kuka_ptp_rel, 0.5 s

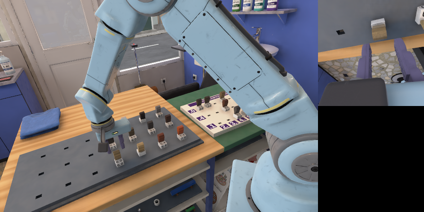R joints -6 36 -5 108 -6 41 28, 552 22 97, 1 0 -100, -64 -77 0, 34. Torso joints 572. Base. Camera 178 362 495, 41 -78 -48, -91 -41 -10

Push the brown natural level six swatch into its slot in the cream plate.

PTP_REL {A1 0.44, A2 2.64, A3 0.45, A4 0.49, A5 1.23, A6 -3.69, A7 0.23}
